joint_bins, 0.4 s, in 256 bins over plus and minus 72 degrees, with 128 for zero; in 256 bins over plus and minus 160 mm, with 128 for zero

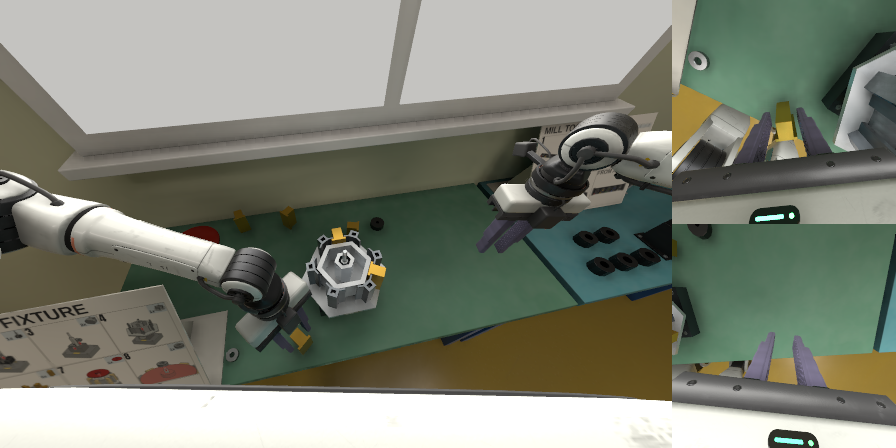R joints 97 68 -105 109 -90 82 -140, 423 -345 177, 0 0 -100, 0 -100 0, 31. L joints 80 36 -116 128 -111 63 -32, 257 91 54, -11 -14 -98, 79 -62 0, 43. Torso joints 403. Base. Head 1 52. Camera 145 1 605, 62 1 -79, 2 -100 0

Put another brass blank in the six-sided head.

128 128 128 128 128 128 128 61 128 128 128 128 128 128 128 1 128 128 128 128 128 128
